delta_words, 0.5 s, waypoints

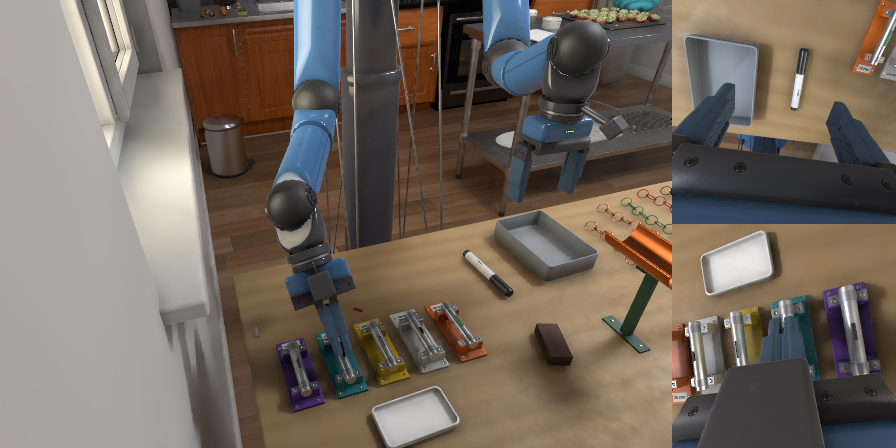R -8 532 462, 31 78 -55, -94 17 -29, 3. L 335 390 665, -3 100 -7, -95 -5 -32, 94. Camera 1442, -2 56 83, 100 3 0

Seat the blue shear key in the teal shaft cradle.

R left 1 down 8 away 1 tipaway 0 close 3 L right 0
